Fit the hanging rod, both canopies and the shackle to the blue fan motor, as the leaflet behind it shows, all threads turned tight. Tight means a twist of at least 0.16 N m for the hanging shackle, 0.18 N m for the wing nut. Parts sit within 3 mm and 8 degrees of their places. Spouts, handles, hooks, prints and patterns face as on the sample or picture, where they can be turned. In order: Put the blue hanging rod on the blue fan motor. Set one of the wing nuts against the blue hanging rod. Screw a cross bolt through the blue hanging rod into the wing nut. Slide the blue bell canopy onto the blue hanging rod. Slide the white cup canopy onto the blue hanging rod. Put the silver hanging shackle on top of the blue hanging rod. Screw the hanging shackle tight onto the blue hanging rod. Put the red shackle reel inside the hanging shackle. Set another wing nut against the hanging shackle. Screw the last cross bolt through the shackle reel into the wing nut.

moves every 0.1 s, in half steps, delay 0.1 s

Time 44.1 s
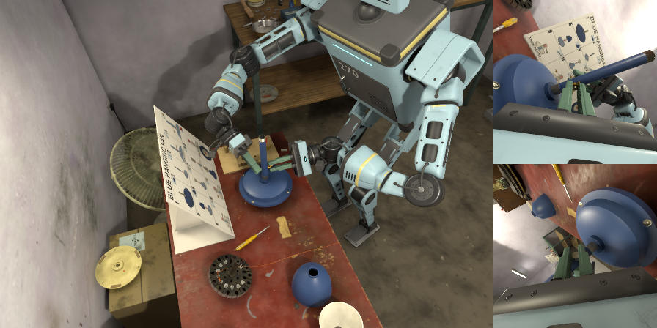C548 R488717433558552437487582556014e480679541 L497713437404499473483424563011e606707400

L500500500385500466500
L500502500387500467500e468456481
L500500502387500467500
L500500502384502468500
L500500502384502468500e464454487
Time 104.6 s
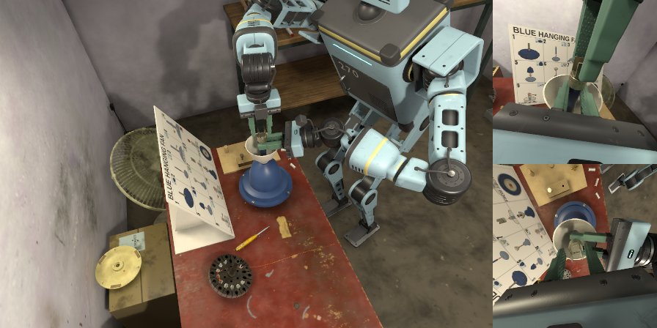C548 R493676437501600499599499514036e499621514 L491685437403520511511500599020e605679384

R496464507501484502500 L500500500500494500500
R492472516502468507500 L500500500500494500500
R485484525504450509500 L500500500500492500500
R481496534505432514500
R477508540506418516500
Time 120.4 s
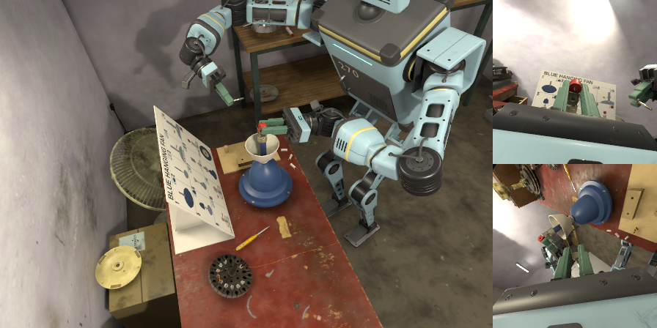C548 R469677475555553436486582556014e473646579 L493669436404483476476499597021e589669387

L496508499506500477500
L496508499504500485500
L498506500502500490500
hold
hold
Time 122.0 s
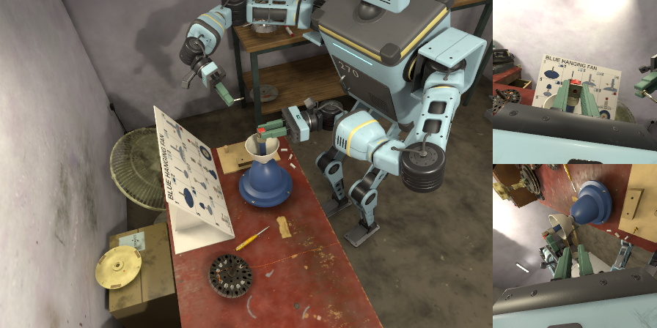C548 R469677475555553436486582556014e473646579 L492674436403500475475499597034e589667387

hold
L502498500
L506498501
L514494503
L521492507
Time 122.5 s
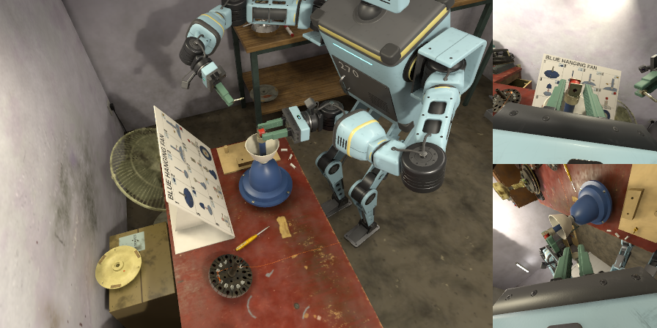C548 R469677475555553436486582556014e473646579 L493674437403500476476499597034e589667387

L526490519501502496500
L527490538502504490500
L526498560505506481500
L519514579507506471500
L511532592510504461500e418486547
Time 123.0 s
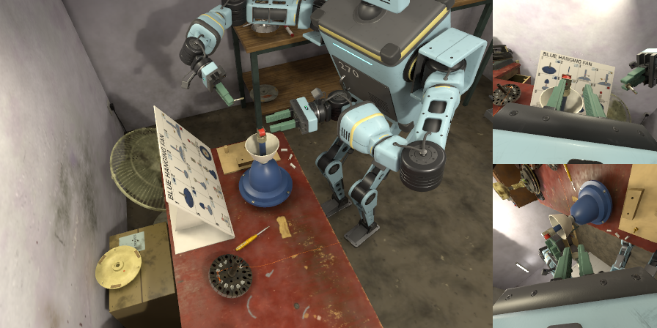C548 R469677475555553436486582556014e473646579 L500672444403507478478499598034e587665388

L506554597512500452500e402488566
R500500494 L502572589512496445500e409504574
R499500481502498500500 L498584580513494441500
R497502462508498502500 L497590569514494439500
R494504443512498503500 L496594557516494438500
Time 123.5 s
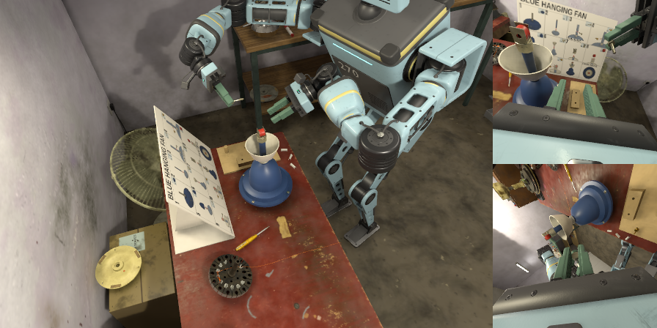C548 R469677473556554436485582556014e472646577 L501687468416551481477498597034e564665404

R495502424514496503500 L495592544515496440500
R499502409514496503500 L493592535515500440500
R509502401513496505500 L492592531517500440500
R521502404509498504500 L491590527517500440500
R529500410506500501500 L491584527516500444500
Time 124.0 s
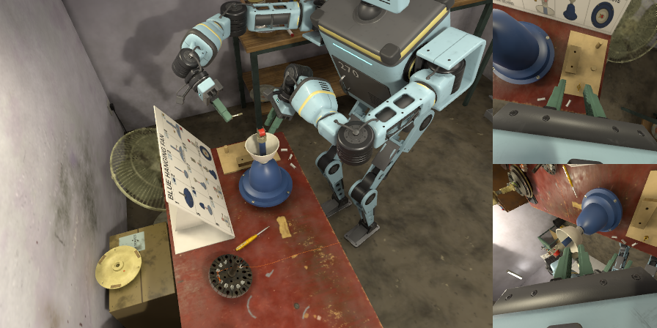C548 R469678450556563446480573565014e475643545 L498715481463592490473500596034e554676421

R532500424 L494572523514500452500
R530500442 L496556517510500461500
R523500460 L495536511506500475500
R512498478 L497520505503500486500
R504498491 L500508502
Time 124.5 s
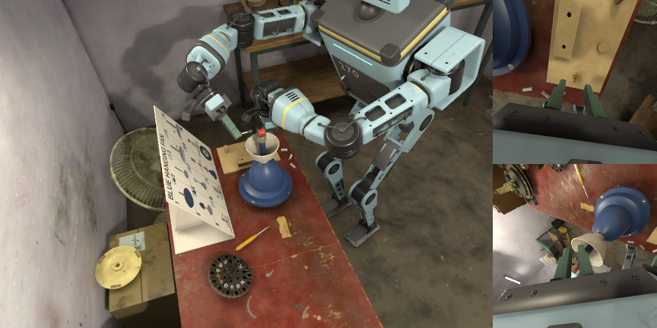C548 R476678434556564447480572567014e480643532 L497730485497600499474500596034e551680430

R500500498
hold
hold
R500500500
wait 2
L500512500
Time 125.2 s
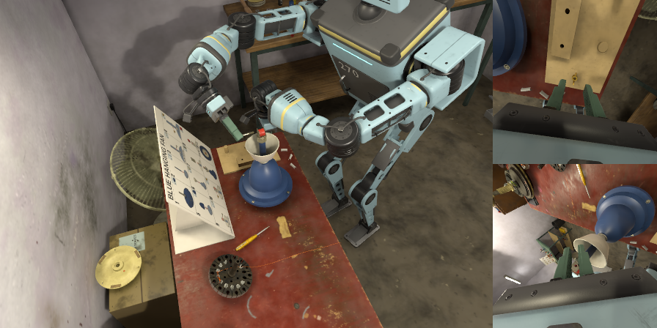C548 R477678433556564447481572567014e480643531 L497731486499600500474500596034e551681431

L500526500
L500538500
L498542500
L498534500
L500522500
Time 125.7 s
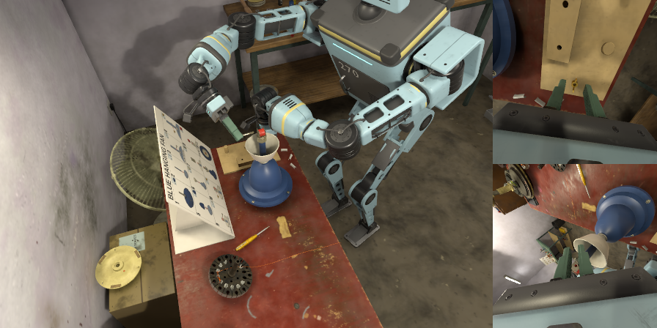C548 R477678433556564447481572567014e480643531 L497739486499600500474500596034e552684432

L500510500
hold
hold
L500500500500500500466
hold
hold
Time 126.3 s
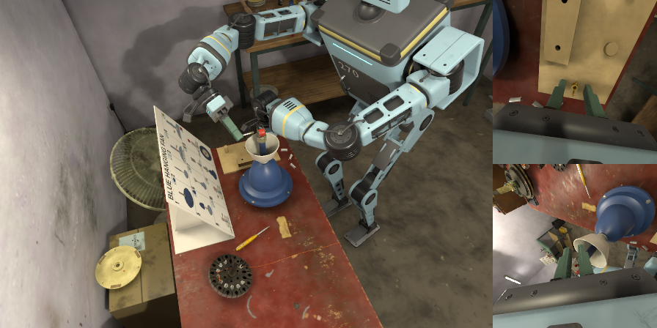C548 R477678433556564447481572567014e480643531 L497741486499600500474500596030e552685432

hold
hold
hold
L500492500
L500482500502498500500
L500468498503492503500
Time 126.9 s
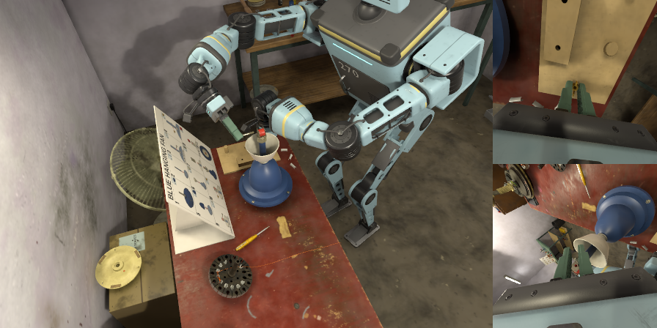C548 R477678433556564447481572567014e480643531 L497740486499600500474500596011e552685432

L501460496504482507500
L503452495509466515500
L504446491513452522500
L505444487516438527500
L506446485517430529500
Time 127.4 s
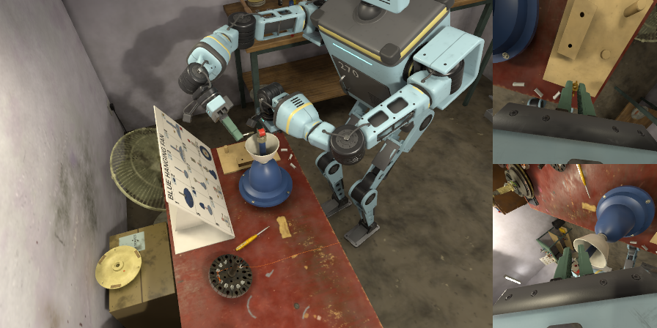C548 R477678433556564447481572567014e480643531 L497728484485599506447487584011e557685423

L506446483519426532500
L504446483521426532500
L505446481521426532500
L507446479519424532500
L508444477521424532500
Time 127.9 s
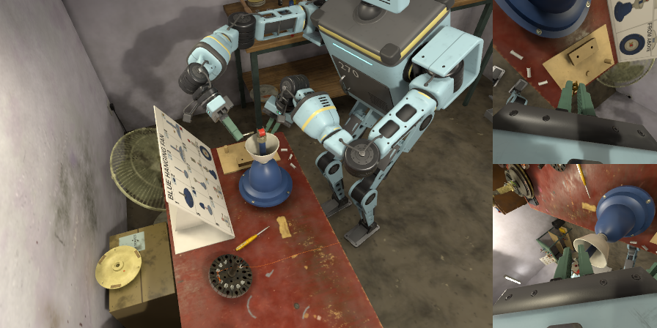C548 R477678433556564447481572567014e480643531 L499714479455589503417457536011e563689417

L508446477524428533500
L506448477531434533500
L505450474539438533500
L503452472550444538500
L503456472556450539500
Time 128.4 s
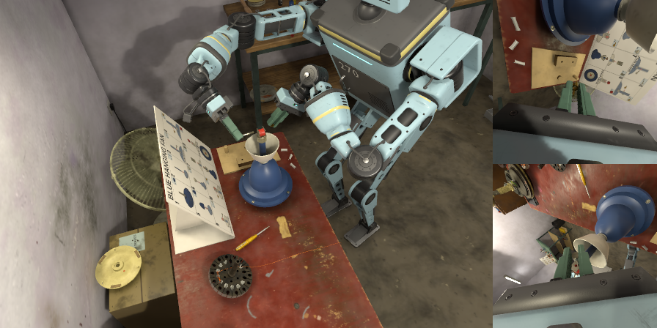C548 R477678433556564447481572567014e480643531 L501698472431572489437433461011e569698418

L503456472559454542500
L501454471559456542500
L502454469559456542500
L502454468559456542500
L504456468561456543500
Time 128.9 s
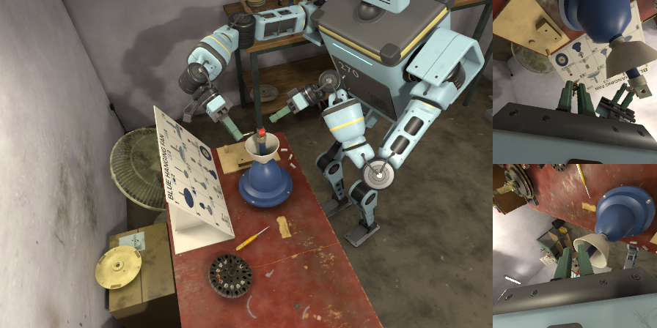C548 R477678433556564447481572567014e480643531 L502687465414549489483451415011e579710420

L505458466564458541500
L505464466566462540500e535548550
L505472466571466539500e537546555
L505482466577474538500e546548561
L505490466583480538500e553546567
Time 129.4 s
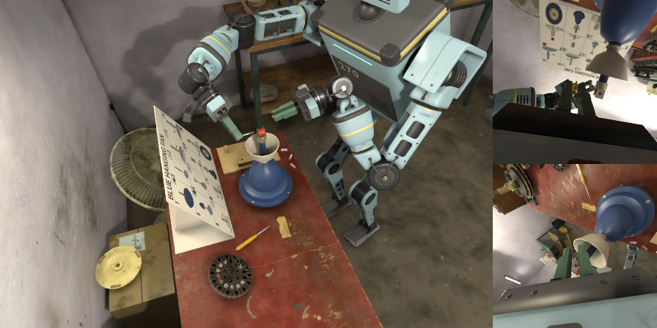C548 R477678433556564447481572567014e480643531 L503677455406525478526512404011e588724433

L505494466585482538500e555540574
L505494466585484538500e551534583
L505496464585486538500e542526592
L505498464585486538500e533518597
L504498468576486534500e522508592
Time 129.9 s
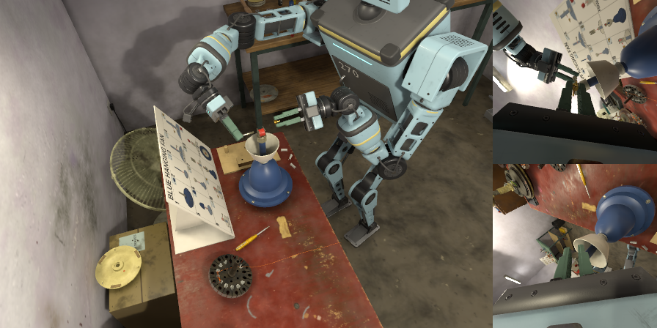C548 R477678433556564447481572567014e480643531 L505675446403508476520583448011e601734454

L505498472563488529500e514502566
L503498480546492520500e509500529
L502500486529496514500e505500514
L502500492514498508500e501500511
L500500498e500500506
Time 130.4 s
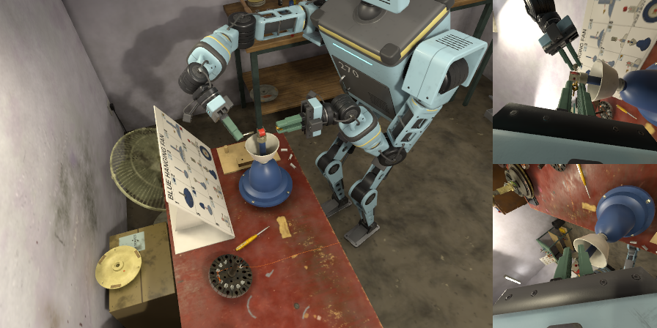C548 R477678433556564447481572567014e480644531 L506675439405499469500600499011e605735469

Le498498501
hold
hold
R503500497500498500500
R506498493
R509498488500496500500
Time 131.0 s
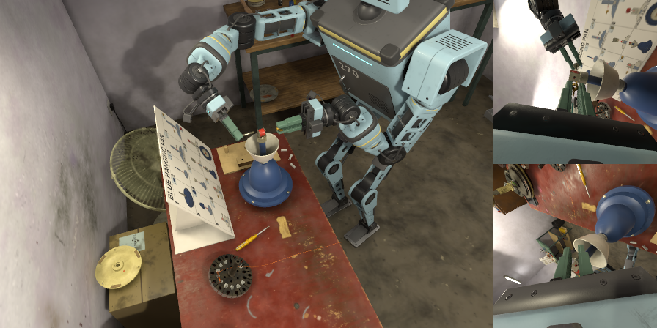C548 R477678433556564448480572566014e481644530 L506675439405499469499600500011e605735469

R509496488
R512498493500498500500
R513498497
R512500503e496490507
R511500505
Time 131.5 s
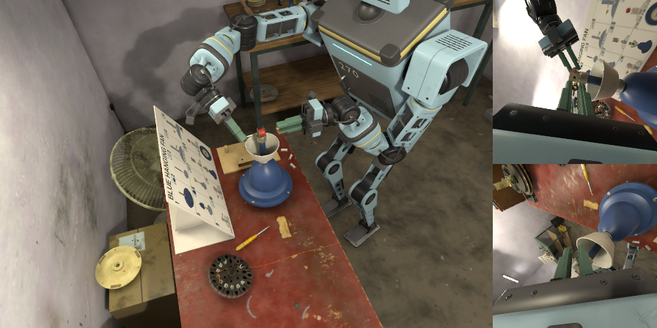C548 R480677430557564449479572566014e482643528 L506675439405499469499600500011e605735469

R509500504500498500500
R508500502
R504500501
hold
hold
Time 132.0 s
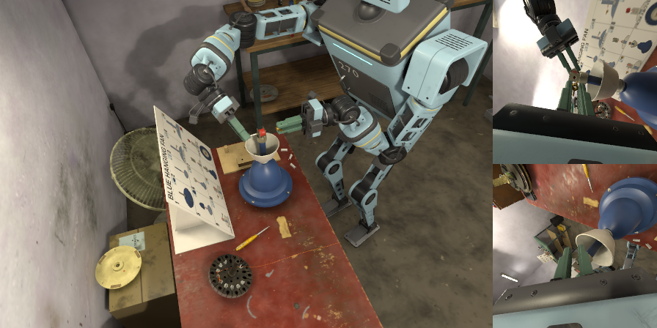C548 R482677431558564449478572566014e481642530 L506675439405499469499600500011e605734469

hold
R502500500500498500500 L500500500510498502500e498502493
R506500500500496500500 L500500502521498505500e498502493
R512500501502496500500 L500500500534498511500e499500504
R515500504 L500498500547498516500e501500504
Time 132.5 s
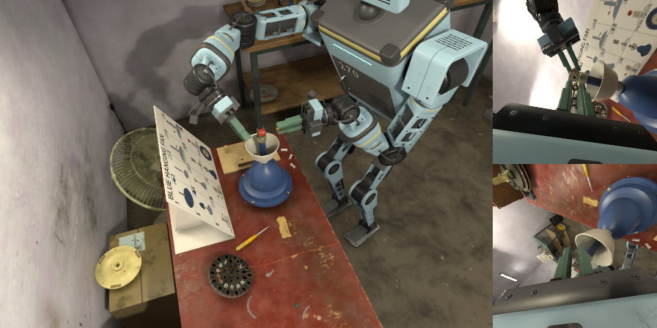C548 R483677431558564450477572566014e481642530 L506675439405500468497600507011e605735468

R515502506511498505500 L500500502560498522500e502500499
R513502507525498508500 L500500502570496524500e501502496
R515500506534500513500 L500502500576496526500e501500496
R515502506534500513500 L500502500574496525500e499500496
R509500506522500510500 L500500502566496523500e497500505
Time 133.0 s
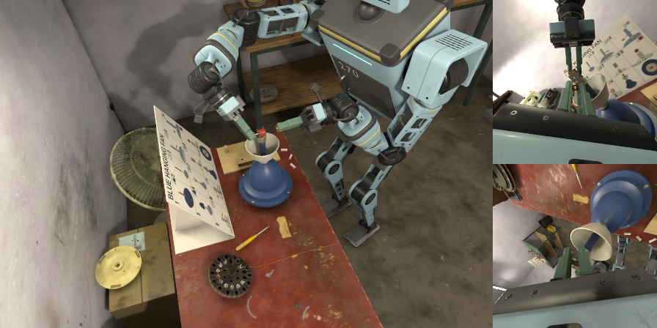C548 R486678433555574462473560576014e484637526 L506675439406499465478577559011e605735468

R505502505511500505500 L500500502557498519500e497500505
R503502503 L500500502542498515500e498500500
R502500500 L500500502527498509500
L500502500513500505500
L500500500
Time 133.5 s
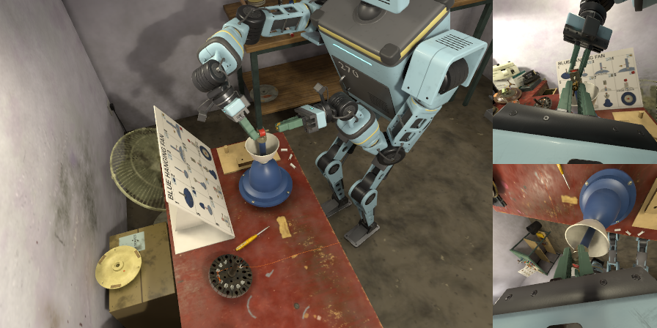C548 R488678434552580470470549582014e487635522 L506675439407500463466539586011e604734470

L500500500500500500500
hold
hold
L494500499
L485500496
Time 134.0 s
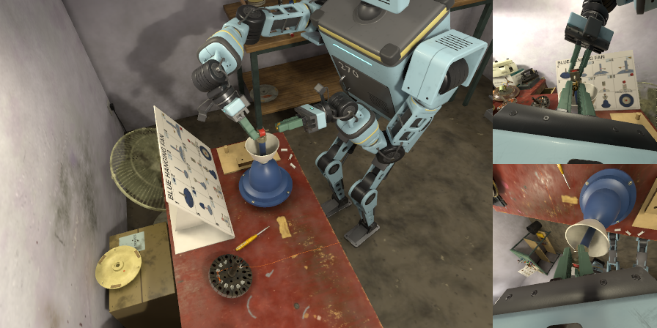C548 R488678434552580470470550581014e487634522 L506675439407500463466537586011e604734470

L477498492e483498485
L473498491500500502500
L477500492
L483498494
L491498496
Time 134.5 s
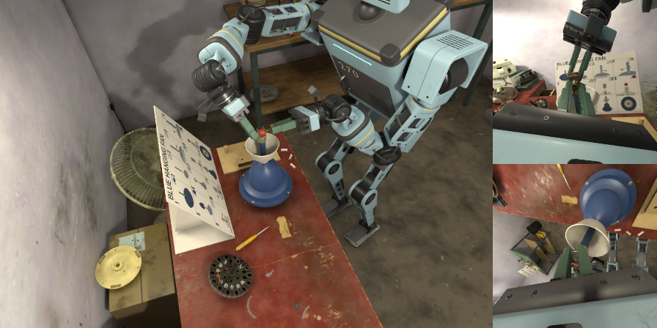C548 R488678434552580470470550581014e487634522 L500675438407499463466537586011e600733468

L492500498
hold
hold
hold
L495500497
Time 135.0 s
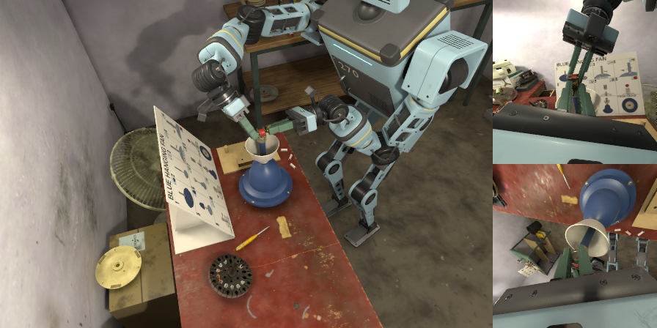C548 R488678434552580470470550581014e487634522 L498675437407499463466537586011e599733468

L491500496
L492500498
L496500499496502499500
L498500500472502489500e500502477
L498500500443500479500
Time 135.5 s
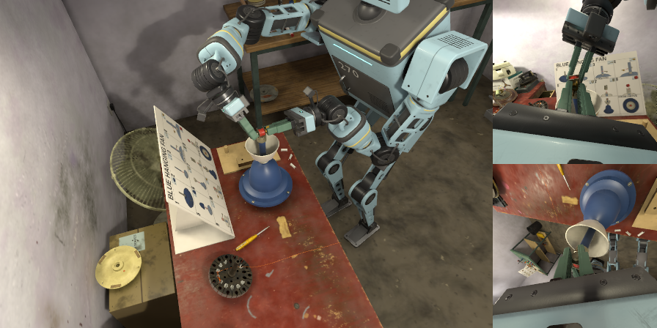C548 R488678434551580470470550581014e487634522 L497675437407499464467540585011e598733467

L498500500417500468500
L498500500398500461500
L498500500389500457500e500480372
L498500500387500456500
L498500500387502456500e494456372
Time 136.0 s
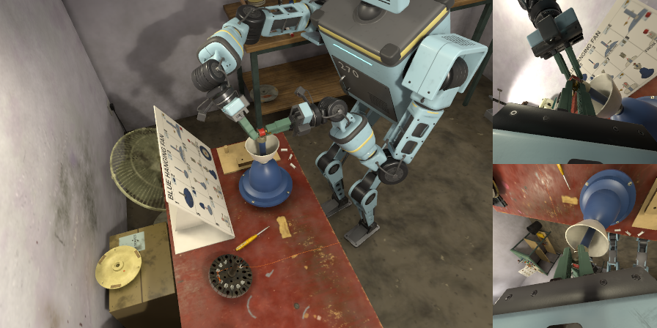C548 R488678434552580470470550581014e487634522 L497674437407499463490597523011e599731445

L498502500387502456500
L498500500387500456500e487438391
L498500500385500456500
L498500500386500454500e482426411
L498502500387500456500
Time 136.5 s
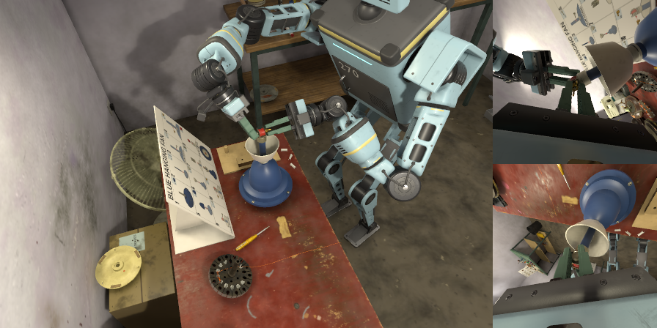C548 R488678434552580470470550581014e487634522 L497674437407499464527566430011e596718416

L498500500387500456500e481424431
L498502500387500456500
L498500500387500456500e478422449
L498500500387500456500
L498500500385500456500e478420463
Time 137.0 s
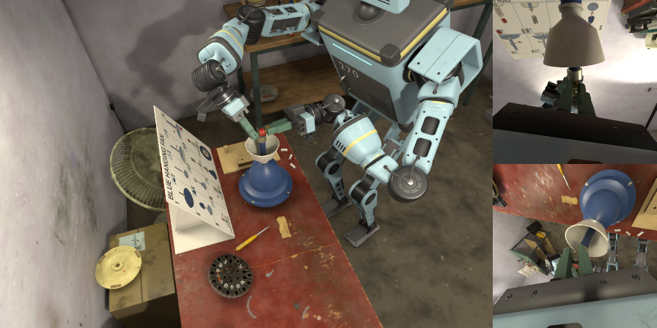C548 R488678434552580470470550581014e487635522 L497674438407499463534463414011e591698399

L498500500385500456500
L498502500387500456500e477418476
L498502500387500456500
L496500499387500456500e477418486
L498500500387500456500
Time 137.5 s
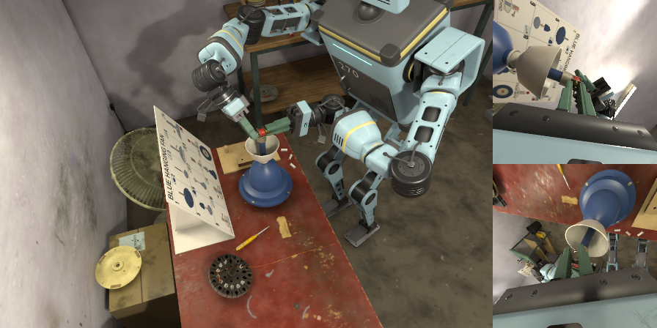C548 R488678434552580470470550581014e487635522 L497674438407499464504400493011e586678391

L498502500385500456500e475418500
L498502500385500456500
L498502500387500456500e475414508
L498502500387500456500
L498502500387500456500e474406520
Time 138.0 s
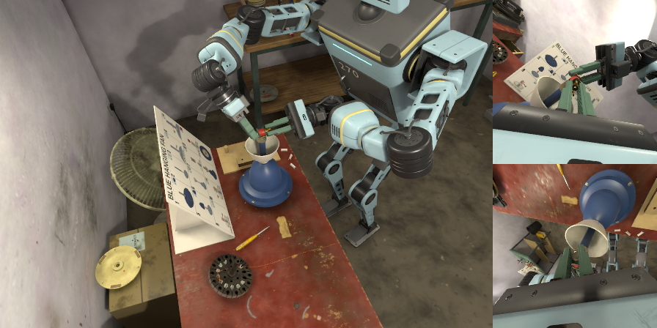C548 R488678434552580470470550581014e487635522 L497674438406499465469458585011e579652391

L498502500387500456500
L498502500385500456500
L498502500385500456500e471404548
L498500500387500456500
L499500498389500457500
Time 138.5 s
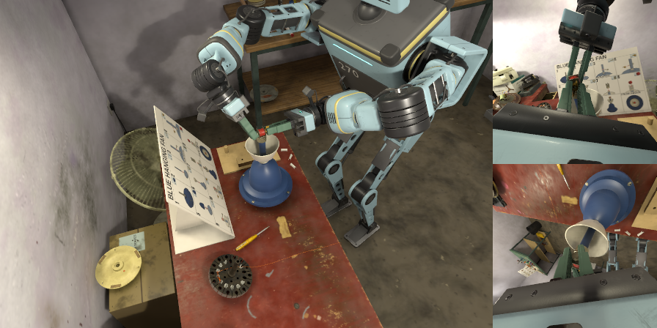C548 R488678434552580470470549581014e487635522 L497675439406499466471553580011e573632399

L499502498402500462500e487456534
L499502498421500469500e500498502
L499502498455500482500
Le501506496
L498502500497500497500
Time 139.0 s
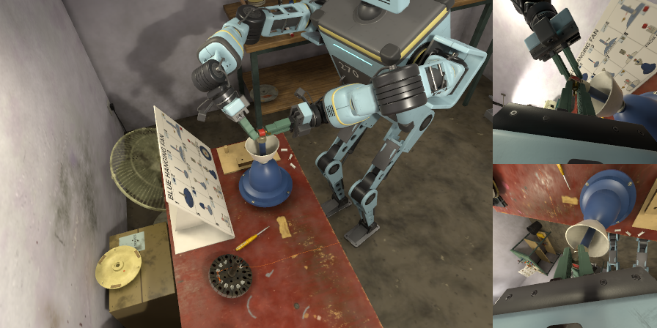C548 R488678434551580470470550582014e487634522 L497675438406500466490596528011e570622406

hold
hold
L498502500528498511524e510548468
L500500502558498523500
L500500498585498532500
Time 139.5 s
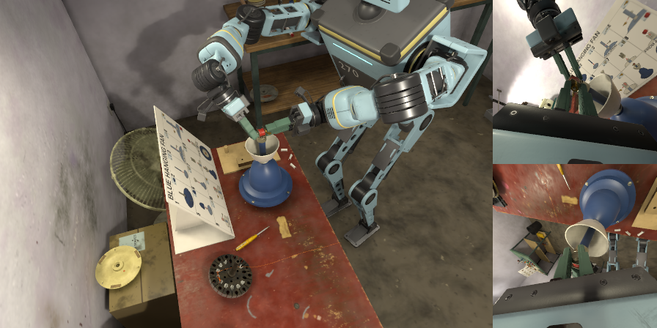C548 R488678434552580470470550581014e487634522 L497675438406500465483587546030e572630400

L500500500602500539500
L500500500609500543500
L502500500611500543500
L502500500611500543500e526588480
L500500500609500543500
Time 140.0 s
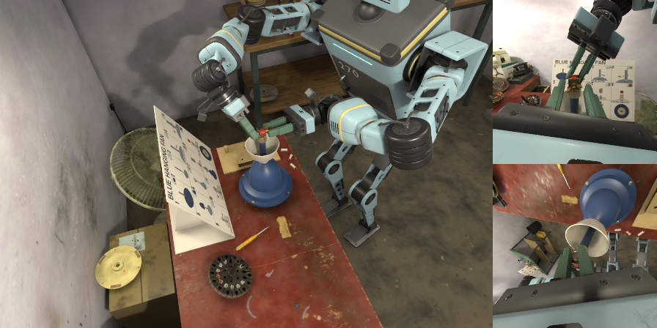C548 R488678434552580470470550581014e487634522 L497674438407500464465511593035e578650392

L500500500610500545500e522580493
L500500500610500545500
L500500500611500543500
L500500500611500543500e523578508
L502500500609500543500
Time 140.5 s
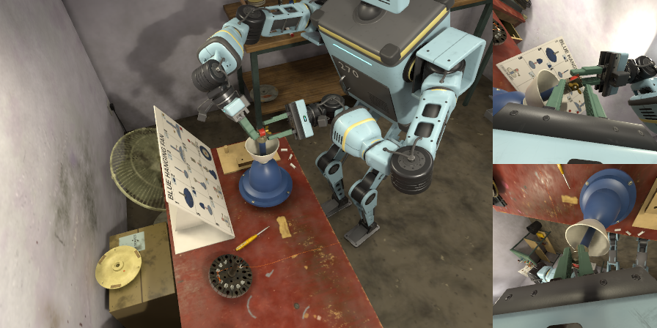C548 R488678434552580470470550581014e487634522 L497674438407500464481416551035e585672390

L501500502611500543500e520574518
L501500502611500543500
L500498502611500543500e519574530
L500500500609500543500
L500500500609500543500e519572540
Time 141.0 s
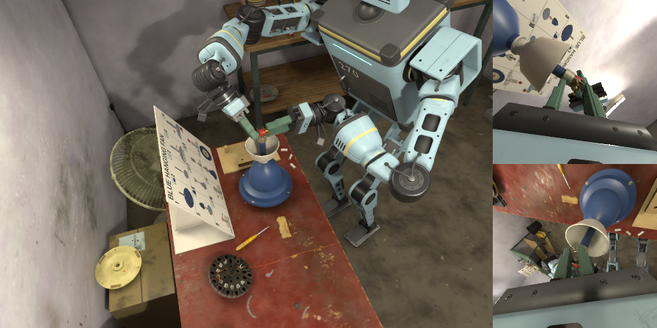C548 R488678434552580470470550581014e487634522 L497674438407499464521419445035e591696398

L500502500611500543500
L500500500611498543500e517572554
L502500500611498543500
L502500500611500543500e517570570
L502500500609500543500
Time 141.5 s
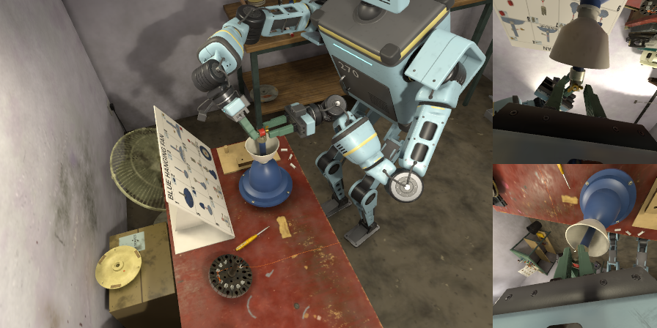C548 R488678434552580470470550581014e487635522 L497674437407500464536516408035e596716414

L500498500609500543500e514562588
L500500502611500543500e512556598
L500500502611498543500e509550608
L500500500611498543500
L500500500607500542500e504532621
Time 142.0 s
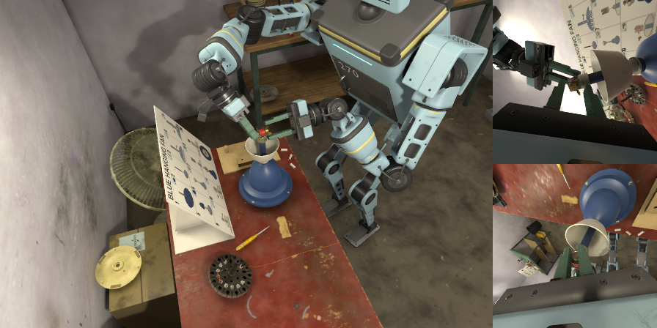C548 R488678434552580470470550581014e487634522 L497674437407500463511595472035e598730441

L502502500594500537500e502520604
L502498500575498530500
L500498500543498517500
hold
hold
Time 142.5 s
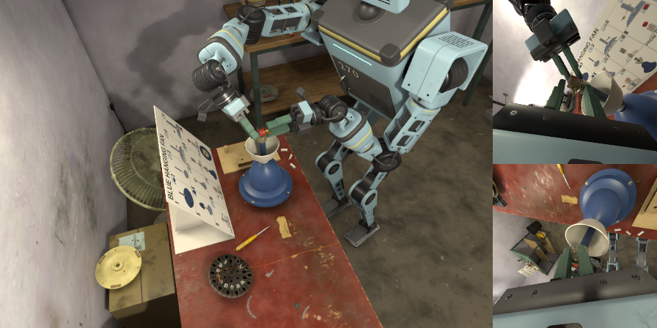C548 R488678434552580470470550581014e487635522 L498674437407500463489596526035e598733460

hold
hold
L500500500500500500465
hold
hold
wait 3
